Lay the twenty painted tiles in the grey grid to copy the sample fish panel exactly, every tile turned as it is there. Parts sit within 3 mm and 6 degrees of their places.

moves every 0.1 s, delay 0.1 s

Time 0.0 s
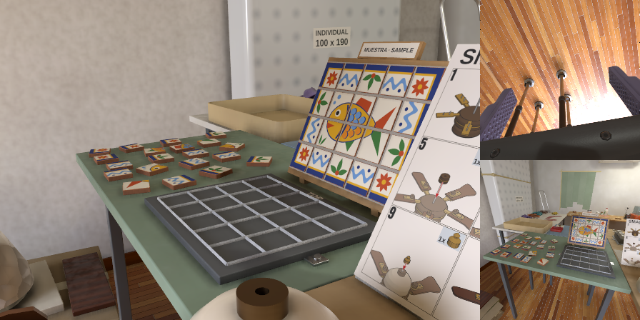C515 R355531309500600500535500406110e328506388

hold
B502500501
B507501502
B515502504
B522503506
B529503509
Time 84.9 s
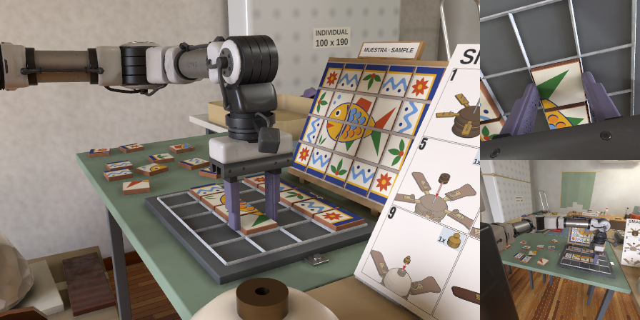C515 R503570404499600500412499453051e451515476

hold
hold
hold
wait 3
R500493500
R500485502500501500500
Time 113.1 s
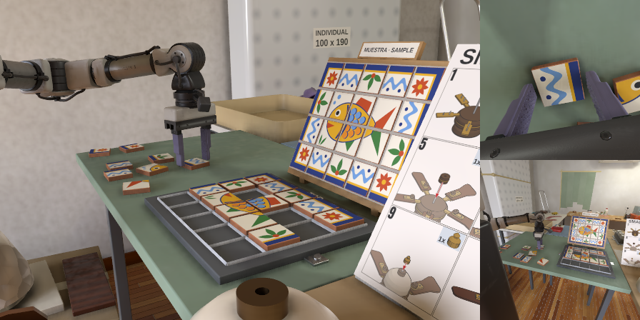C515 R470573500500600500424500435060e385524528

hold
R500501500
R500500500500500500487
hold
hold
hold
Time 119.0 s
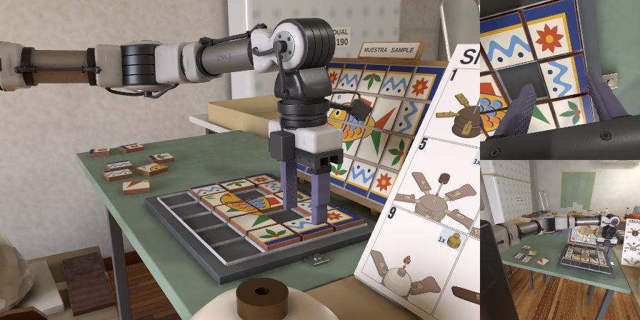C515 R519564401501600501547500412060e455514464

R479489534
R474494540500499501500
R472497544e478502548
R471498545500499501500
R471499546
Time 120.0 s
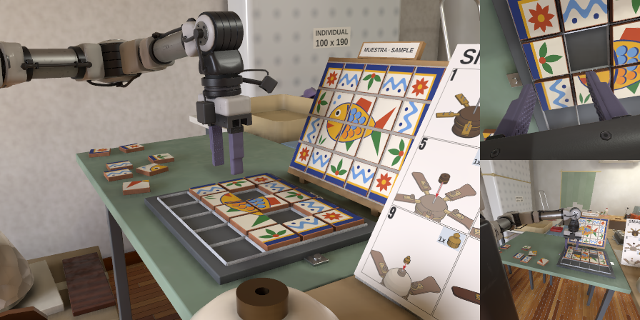C515 R489560447501600500551500414060e426514510

R472501546500499501500e458502531
R472500546e458502527
R472500545500499501500e455502525
R471500545
R471500545500499500500e453500518
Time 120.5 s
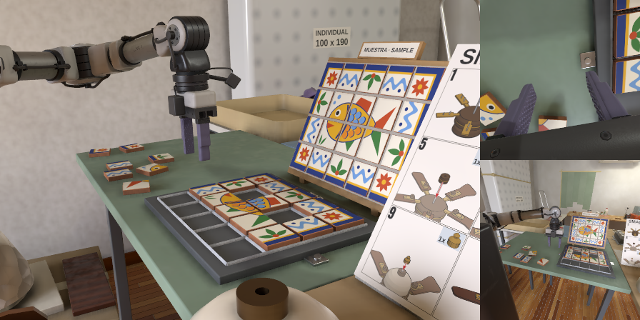C515 R472560471500600500552500415060e401516524

R472500545e450487517
R472500545500499501500e450484514
R471500545500499501500e452494509
R471500545e452501506
R471501545501499500500e454501503
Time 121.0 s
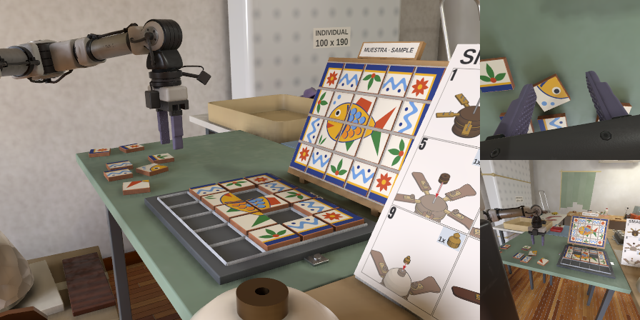C515 R456560496500600499553499415060e374512530

R472501545501498500500e455501501
R472499546e460500498
R471499546500499501500e462501497
R471501545e464500495
R472503545500499500500
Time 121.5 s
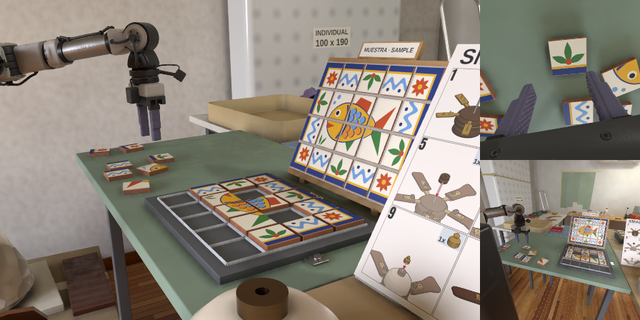C515 R439561520500600499555500417060e351513529

R472504545
R472508544500499500500
R476508539e481502494
R481507531501499501500e484500495
R486505523e491499497
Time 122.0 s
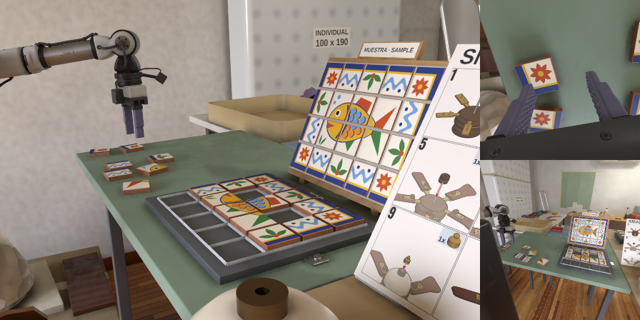C515 R425564542500600499557500418060e338515525

R491504515500499500500e494500498
R496502507
R499500502
hold
R500500500
R500501500
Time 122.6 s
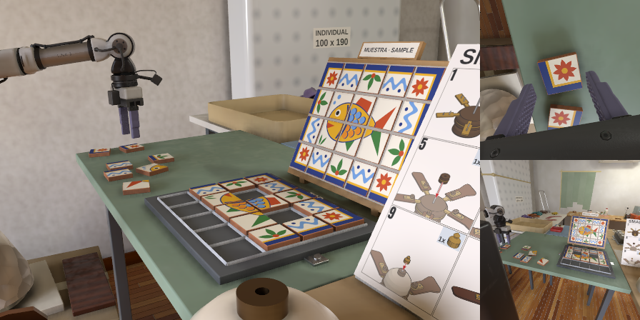C515 R423565546500600499557500418060e336515524

R500507499
R500513499
R499515499500499500500
R499514499
R500511499
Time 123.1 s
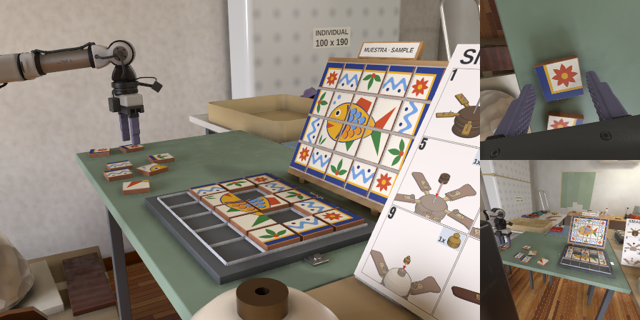C515 R422571545500600499558500419060e336519524

R500508500
R500505500
hold
hold
R500500500500500500487
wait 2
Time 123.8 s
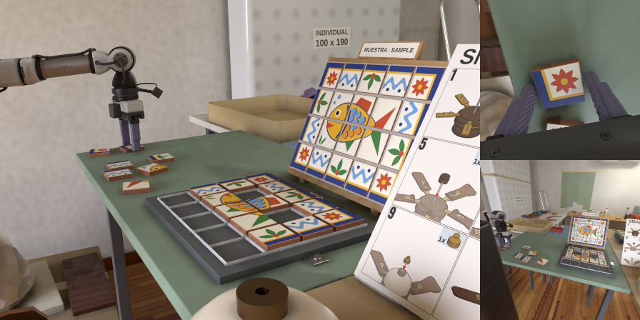C515 R422574545500600499558500418060e336520524

hold
hold
hold
R500499500500500500494
R500492500
R501485499
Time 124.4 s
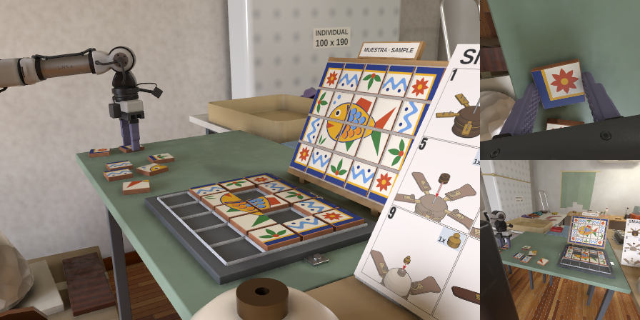C515 R422572545500600499558500419051e336520524

R503481492
R507481482500501500500e503489502
R512485471e506491503
R515489462500502500500e510495504
R518493456e516498505
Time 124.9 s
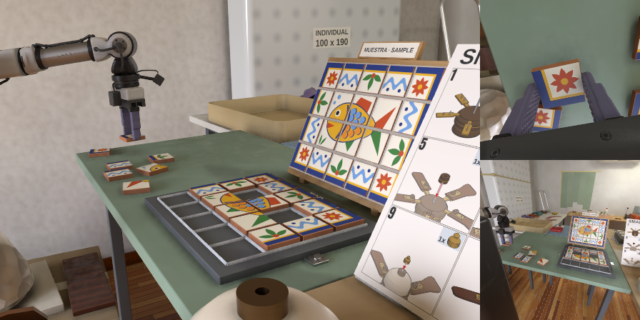C515 R428564533500600500557500418051e339515525

R519496452500502500500e521498506
R520499449e524498507
R520500449499501500500
R520499450499502500500
R520499450
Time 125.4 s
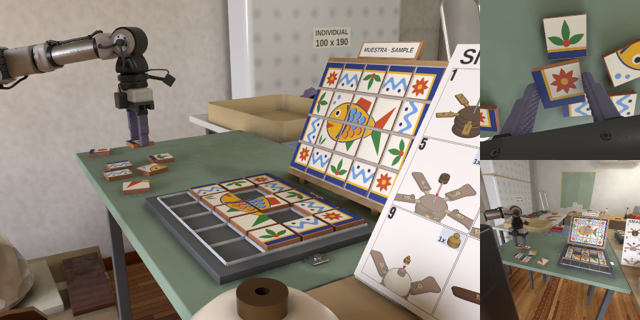C515 R439562507500600500554500416051e353515529

R520500450499502500500e539498504
R521501450e543498502
R520500449500501500500e547498500
R520500449500502500500e548498498
R520500450e550498494
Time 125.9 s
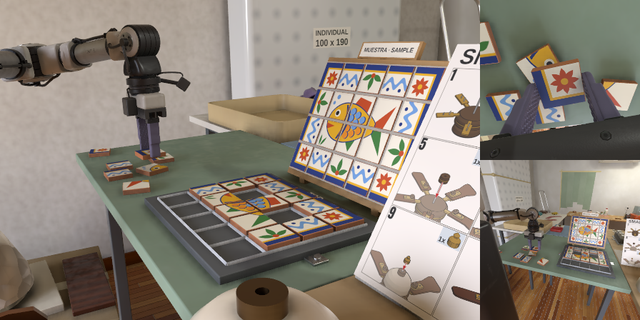C515 R451563479499600500552500414051e378514530

R521500450500502500500e553498490
R520501450e552499487
R520501450499501500500e551499483
R520501450499502499500e551500478
R520502451e550499474
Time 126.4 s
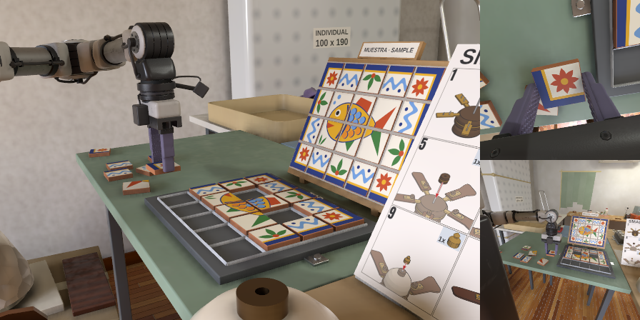C515 R463563452499600500549500413051e407513522

R518502457500501500500e542499477
R514502465500501500500e533501479
R510501475499501500500e523501483
R507500484499501500500
R503501493
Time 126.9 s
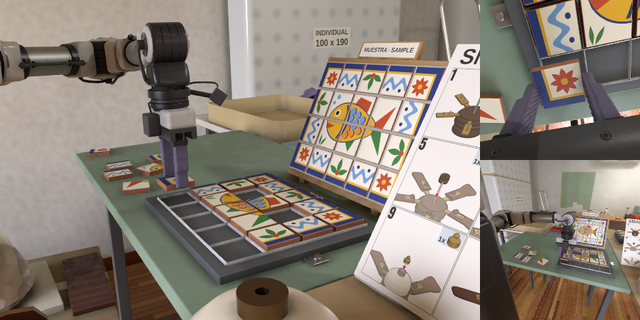C515 R470564435499600500547500412051e424512511

hold
R500500500
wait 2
R500505500
R500510500500500499500
R500511500
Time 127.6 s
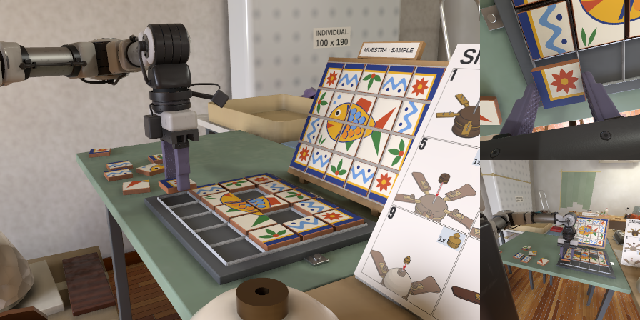C515 R470566434499600499547500412051e424514511

R499511500
R500509500
R500505500
R500503500
R500502500500500500510
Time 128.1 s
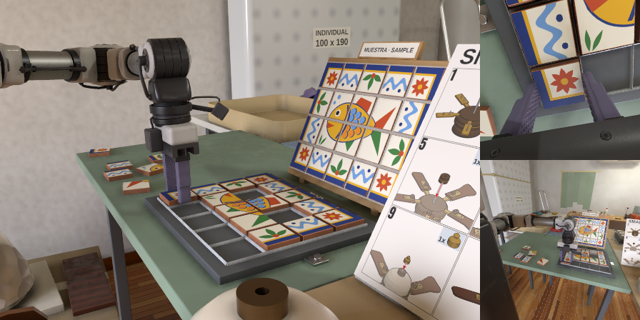C515 R470570434500600499547499412051e424516511

R500501500501499500509
hold
R500500500500500500500
hold
hold
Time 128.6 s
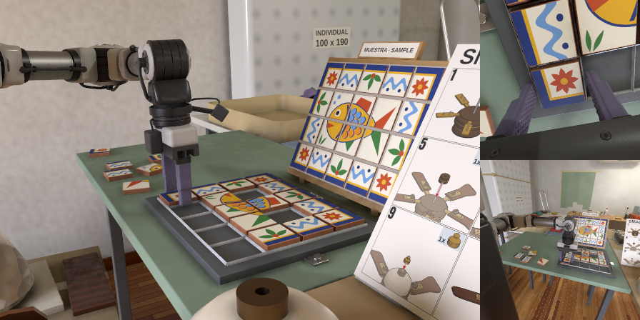C515 R470570434500600500548500412060e424516511

R500493500
R500485502
R497482509
R495483518e485489512
R493485529500501500500
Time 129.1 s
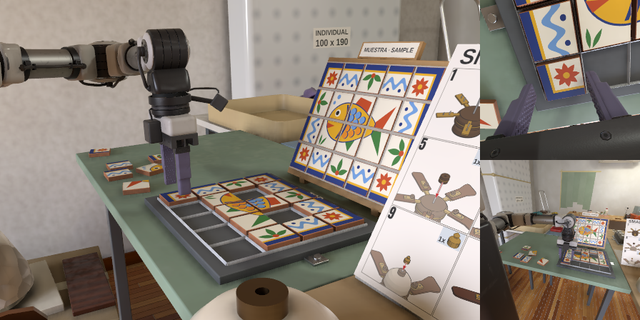C515 R469564437500600500548500412060e421512514

R491489538
R488494545
R488496549e455499523
R487498551500501501500
R487500551
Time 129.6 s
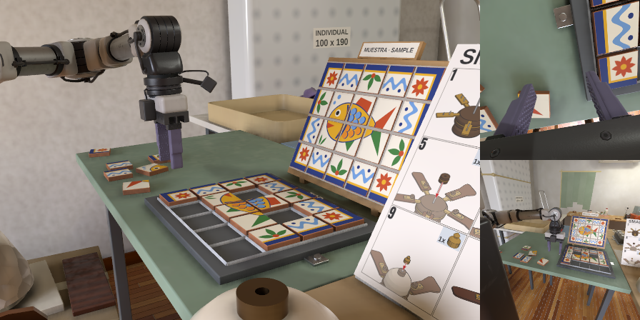C515 R463560460500600499547499412060e398512525

R487501551501501500500
R487500551e457500510
R487501551e458500508
R487503551500501500500e460503505
R488505551e463503503
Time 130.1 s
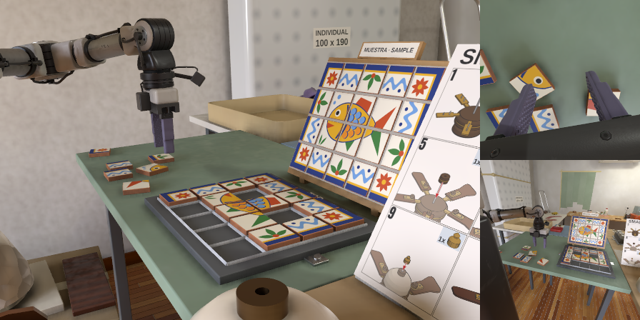C515 R455561488500600500545500411060e375514530

R488507550
R489509543
R491508536
R494507526501501501500
R496504517
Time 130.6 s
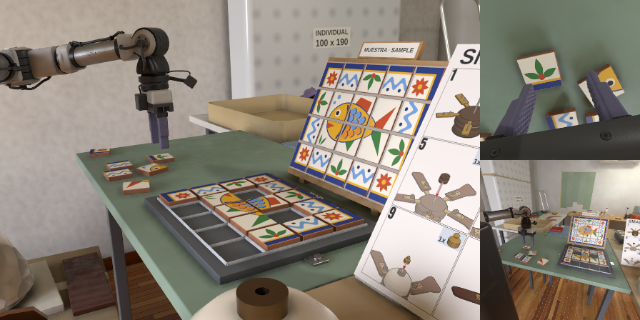C515 R449564511500600499544499410060e361516530

R498502508
hold
hold
hold
R501507500
